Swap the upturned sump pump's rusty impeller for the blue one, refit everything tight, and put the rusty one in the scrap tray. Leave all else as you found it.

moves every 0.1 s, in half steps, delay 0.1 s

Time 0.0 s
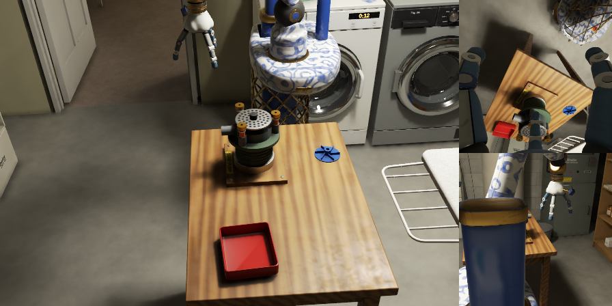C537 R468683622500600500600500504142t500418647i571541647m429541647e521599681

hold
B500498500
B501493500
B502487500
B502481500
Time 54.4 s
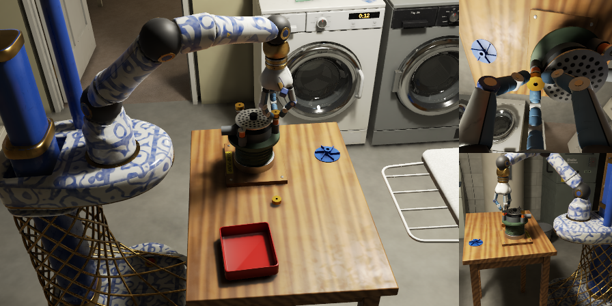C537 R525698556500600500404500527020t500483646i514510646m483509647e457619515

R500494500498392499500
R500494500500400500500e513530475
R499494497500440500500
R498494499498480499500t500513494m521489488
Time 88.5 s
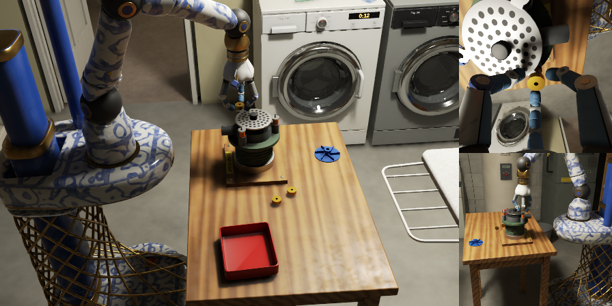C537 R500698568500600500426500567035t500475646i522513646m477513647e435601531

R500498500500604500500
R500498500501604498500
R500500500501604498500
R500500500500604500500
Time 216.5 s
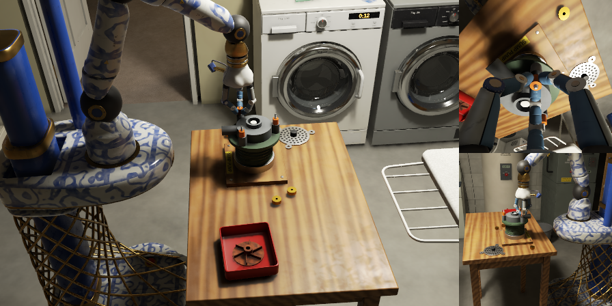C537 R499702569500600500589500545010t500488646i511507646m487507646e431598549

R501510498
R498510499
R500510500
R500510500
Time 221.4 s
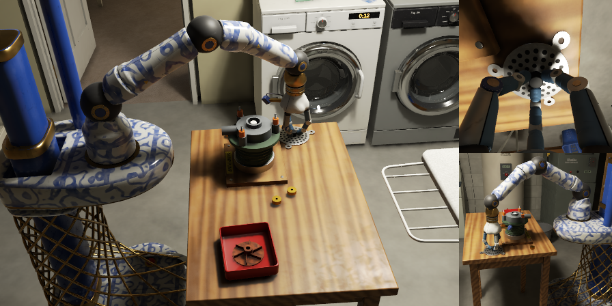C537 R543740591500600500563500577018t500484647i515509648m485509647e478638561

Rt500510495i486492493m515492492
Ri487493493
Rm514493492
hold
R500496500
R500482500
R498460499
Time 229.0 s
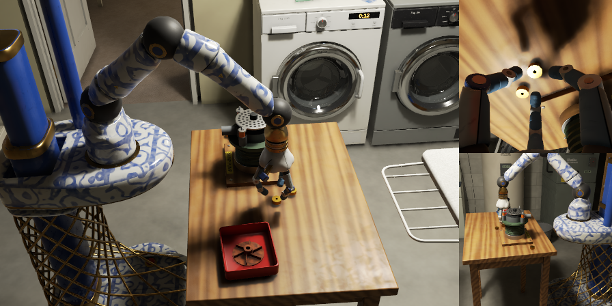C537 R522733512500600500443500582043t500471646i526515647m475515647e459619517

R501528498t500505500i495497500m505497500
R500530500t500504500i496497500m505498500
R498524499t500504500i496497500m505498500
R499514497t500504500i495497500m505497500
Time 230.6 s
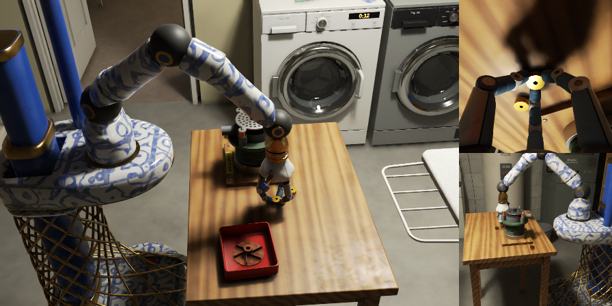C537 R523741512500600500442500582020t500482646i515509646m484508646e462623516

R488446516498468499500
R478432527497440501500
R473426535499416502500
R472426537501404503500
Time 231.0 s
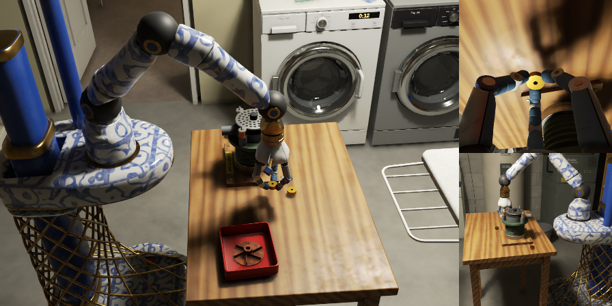C537 R519728516500600499419501559020t500482646i515509646m484508646e456617517

R470428536500400500500e448470488
R469430537500402500500e447486460
R470432540501414503500e454516416
R470430540501428503500e465552383
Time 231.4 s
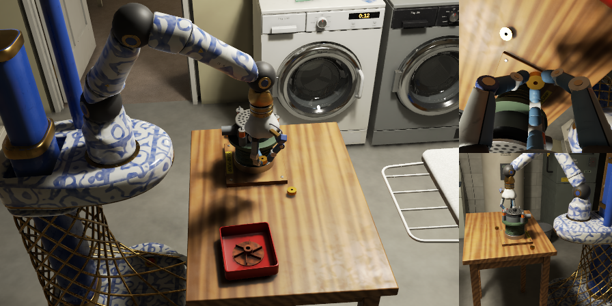C537 R513712525500600499401500489020t500482646i515509646m484508646e444610514

R468420539500450500500t500513494m520491489e475560394
R466414542501478498500e479536439
R465422549e486512477
R467438545e494506491
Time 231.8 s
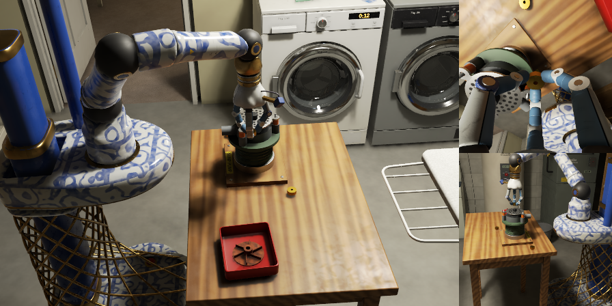C537 R506695535501600499409501459020t500482646i516509646m485509646e437619495

R473462535e498502499
R482490524
R490504515
hold
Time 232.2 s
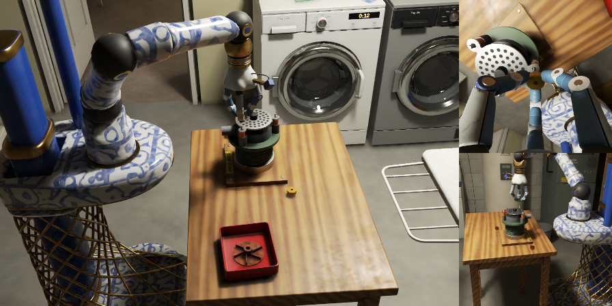C537 R501689542501600500409500460020t500482646i516508646m485509646e435618494

hold
hold
R499502502
R498504503
R499508502
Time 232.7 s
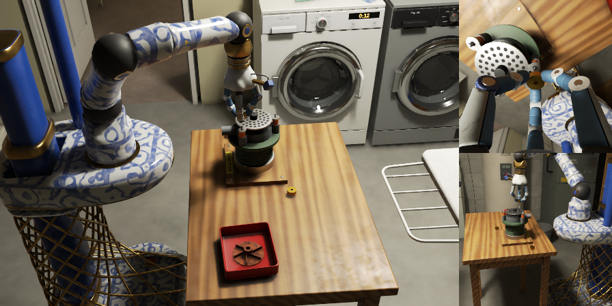C537 R501689542500600500408500460020t500482646i516508646m485509646e435619494

R500510500
R500510500
R500510500
R500510500
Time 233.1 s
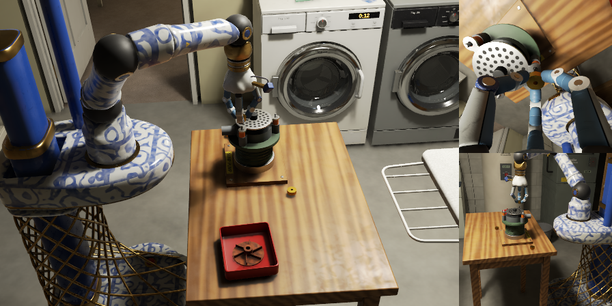C537 R500692542500600500408500460020t500482646i516508646m485509646e436619494

R500510500
R500510500
R500510500
R500510500
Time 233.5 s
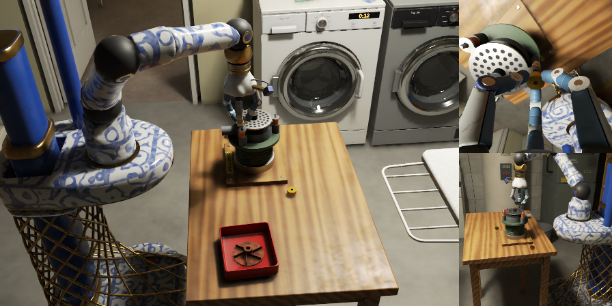C537 R500694543500600500408500460020t500482646i516508646m485509646e436620494

R500510500
R500510500
R500510500
R500510500
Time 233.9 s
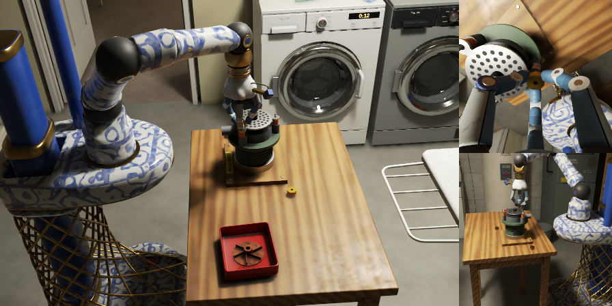C537 R501696543500600500408500460020t500482646i516508646m485509646e437620494

R500510500i481491489m519490489
R500500500
hold
hold
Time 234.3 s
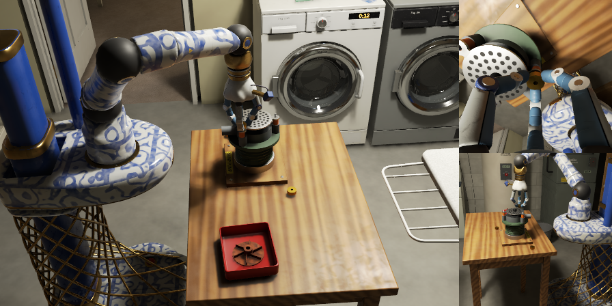C537 R500698543500600500408500460020t500481646i516509646m485509646e437620494

hold
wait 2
R500500500500508500500
R500500500500546500500
R500500500500586500500
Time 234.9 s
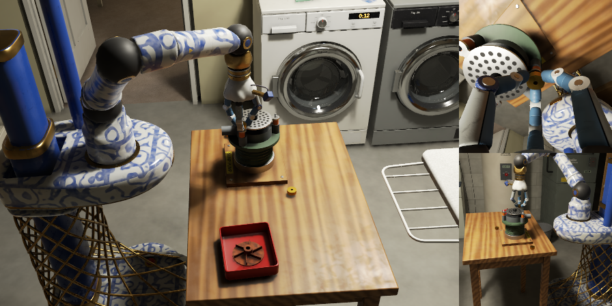C537 R500698543500600500408500462020t500481646i516509646m485509646e437620494

R502500501500604500500
R502502501501606498500
R502502501501606498500
R500502500500608500500
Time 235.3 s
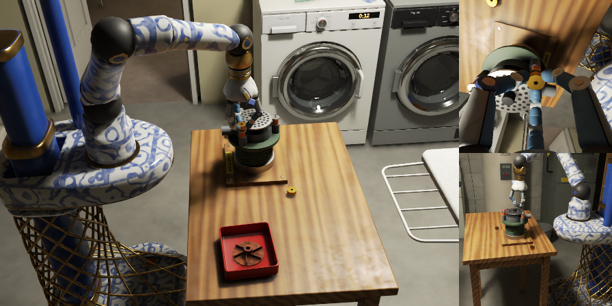C537 R501698543500600500406500533020t500482646i516509646m485509646e434611503

R503502499500608500500
R503502499501608498500
R501502498501608498500e491478544
R500502500500606500500i479492489m517489490
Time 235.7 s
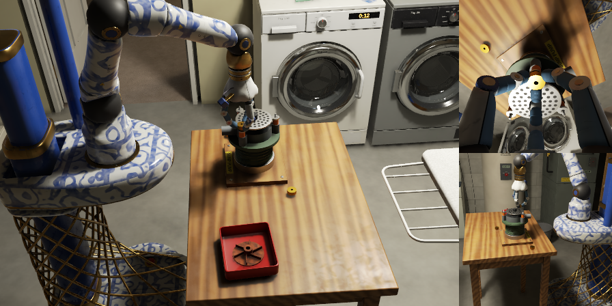C537 R501697542500600500461500592020t500482646i517508646m486510646e431604515

R501502498500606500500
R501502498500608500500
R501502498501606498500
R501502498501608498500
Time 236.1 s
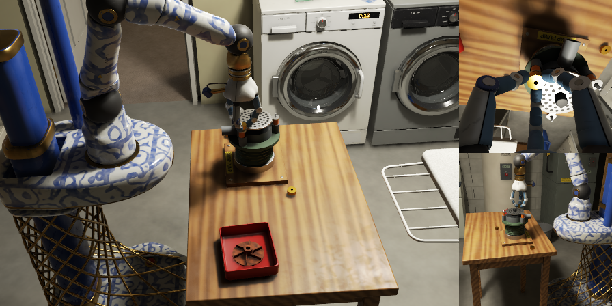C537 R501697542500600500540500591020t500482646i516509646m486509646e429600524

R501502498500608500500
R501502498500606500500e502498515
R500502500500606500500
R500502500501608498500
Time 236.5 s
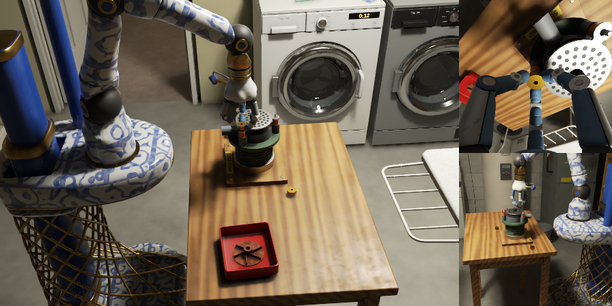C537 R501697542500600500594500533020t500481646i516509646m485509646e428598531

R500502500501608498500
R499502497500606500500
R501504498502608501500
R500502500500608500500
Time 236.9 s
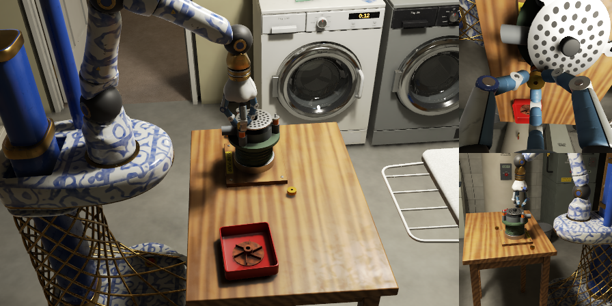C537 R500697542500600500588500453020t500481646i516509646m485509646e428597535

R498502499500608500500
R500504500500608500500
R500502500500606500500
R500502500500606500500
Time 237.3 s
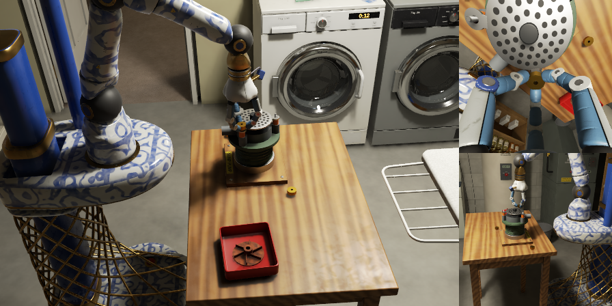C537 R500698542500600500525500403020t500481646i516509646m485509646e428597538

R500504500500608500500e501500503
R500502500500608500500
R500502500500608500500
R499502502500602500500
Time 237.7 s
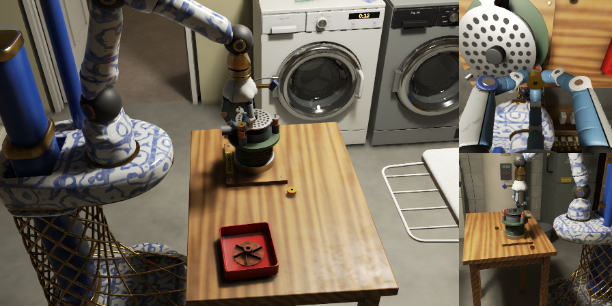C537 R501698542500600500447500415020t500481646i516509646m485509646e428597539

R499502502500572500500
R500502500500540500500
R500502500500528500500
R500502500500524500500
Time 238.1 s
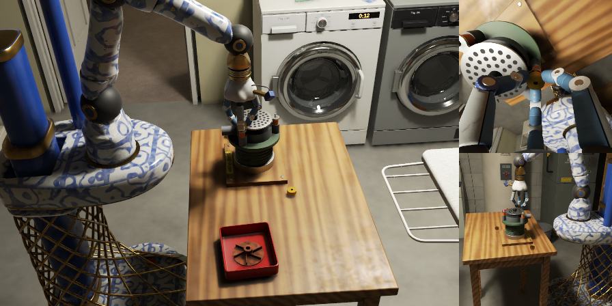C537 R501698542500600500409500460020t500482646i516509646m485509646e428597540

R500502500500524500500
R499502502500524500500
R499502502500524500500
R499504502501524503500
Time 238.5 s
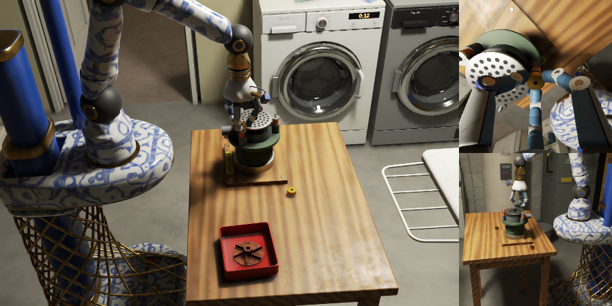C537 R501698542500600500403500476020t500482646i516509646m485509646e428597541

R499504502502520501500
hold
R499502502
hold
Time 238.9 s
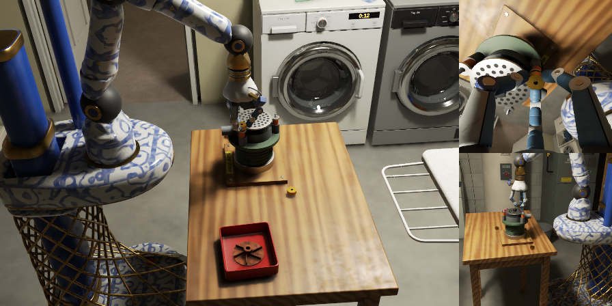C537 R501698542500600500401501489020t500482646i516509646m485509646e428597543

hold
R500504500499496502500t500508497i487495494m511494495e504500509
R500504500499494502500t500501499i498499499m502499499
R500502500500490500500t500499500i501500500m500501500
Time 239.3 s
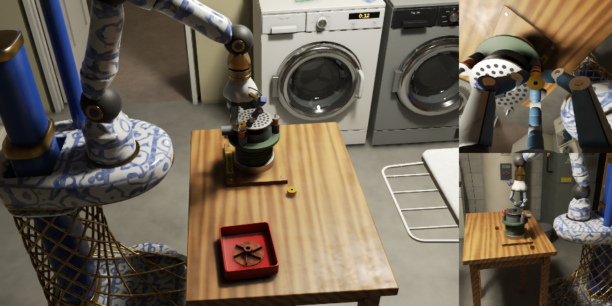C537 R501698542500600500401500488020t500481646i516509646m485509646e428597544

R500504500500482500500t500498500i501500500m499501500
R500504500500458500500t500498500i502501500m499501500
R500502500500432500500t500497500i502501500m498501500
R500500500500410500500t500497500i503502500m497502500
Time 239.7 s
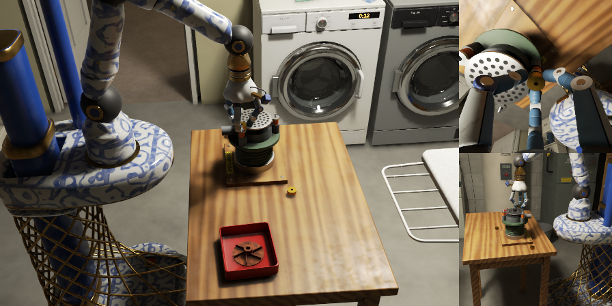C537 R501698542500600500406500465026t500479646i518511647m482510647e428597544

R500500500500396500500m497502499
R500500500500392500500i503501500
R500500500500392500500t500499500i502501500m498501500
R500498500498392499500t500498501
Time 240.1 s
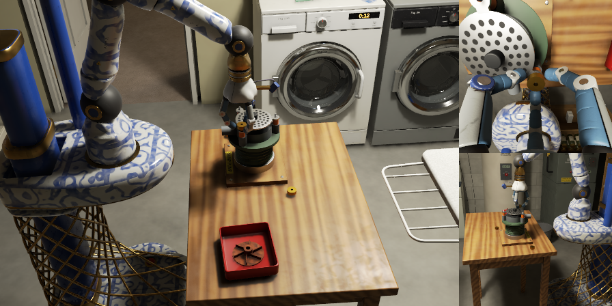C537 R501698542500600500458500409032t500476646i521512647m479512646e428597543

R500498500498392499500
R498500499499392502500
R500500500499392502500
R500500500500390500500
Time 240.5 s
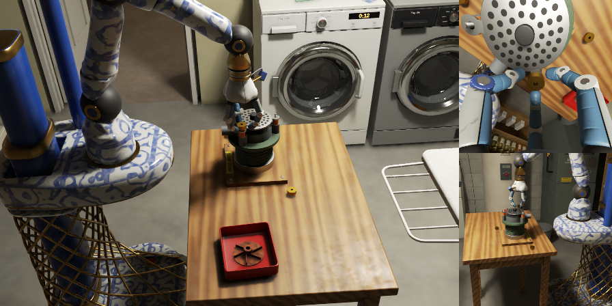C537 R501698542500600500538500407034t500475647i522513647m478512646e428597543

R500500500500392500500
R500500500500392500500
R501500498500392500500
R500500500499392502500e501502487
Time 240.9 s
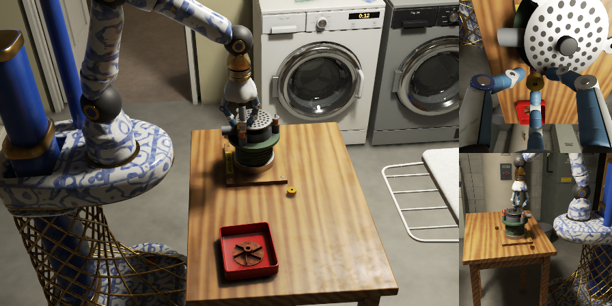C537 R501698542500600500594500466034t500475647i522513647m478512646e428597542

R500500500499390502500
R500500500500392500500
R500498500500392500500
R500498500500392500500
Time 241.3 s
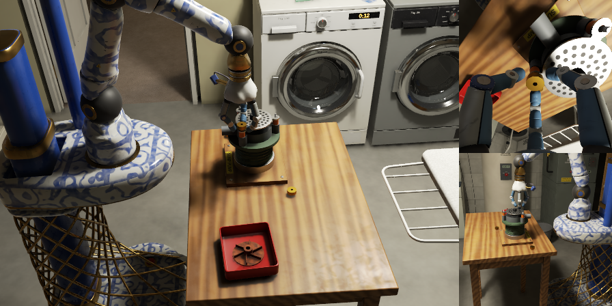C537 R501698542500600500589500546034t500475647i522513647m478512646e428597540

R500500500500392500500
R500500500499392502500
R500500500499392502500
R500500500500392500500
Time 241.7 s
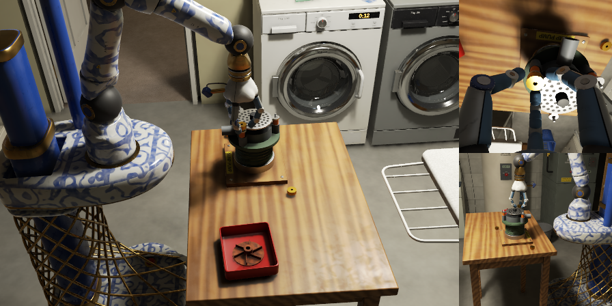C537 R501698542500600500526500597034t500475647i522513647m478512646e428597538

R500500500500392500500
R500500500500392500500e501502484
R500500500500392500500
R499500497498390499500
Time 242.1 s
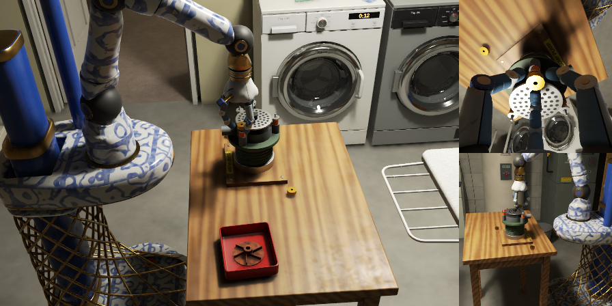C537 R501698542500600500446500584034t500475647i522513647m478512646e429598536

R500500500500392500500
R500500500500392500500
R500500500500396500500
R498500499499414502500e505508463
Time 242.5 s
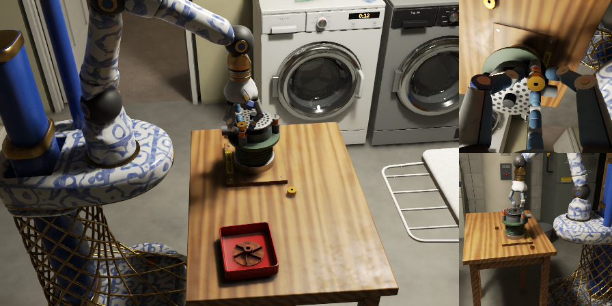C537 R501698542500600500402500518034t500475647i522513647m478512646e429598533

R498502499499436502500e511522419
R501500498500446500500e514540388
R501496498501450498500e519552384
R502496501501470498500e514538426
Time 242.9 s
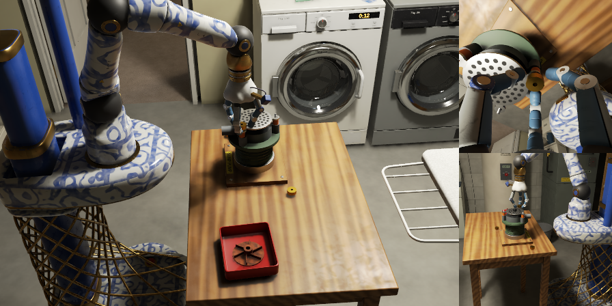C537 R501698542500600499405499468034t500475647i522513647m478512646e431603517

hold
hold
R500500500500500500500
hold
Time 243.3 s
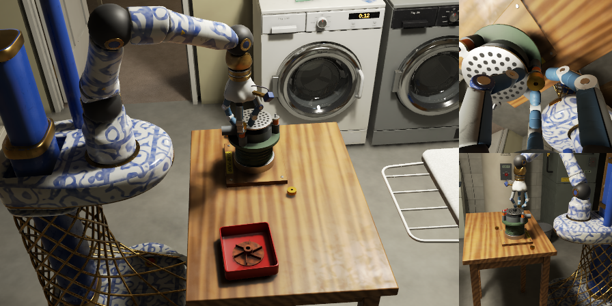C537 R501698542500600500408500460034t500475647i522513647m478512646e432608508

Rt500504500i497499500m502499500
Rt500506500i495497500m504498500
hold
Rt500506500i495497500m504498500
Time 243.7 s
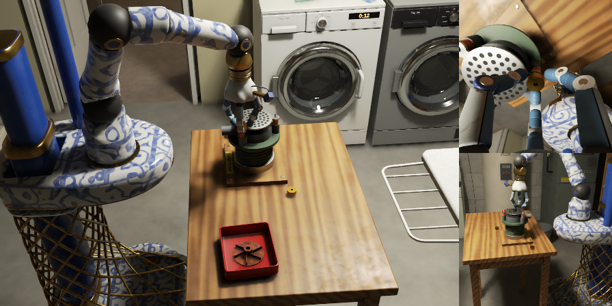C537 R501698542500600500408500460028t500479647i519511647m481511646e432608508

Rt500506500i495497500m504498500
Rt500503500i495497500m499500500
Rt500505497i493496496m507496497
Rt500511494i487492492m514492493
R500500500500508500500i487492491m515491492e502504497
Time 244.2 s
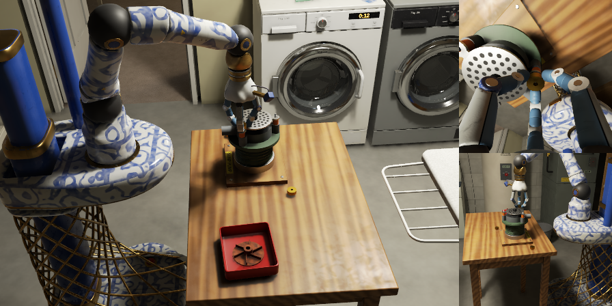C537 R501698542500600500408500460023t500482647i516509648m482511647e432608508

R500498500500546500500i487492493e500502500
R500500500500586500500i487493493m513492493
R500500500500604500500t500511495i486492493m513491493
R499500502500606500500t500513494i484491491m515490492
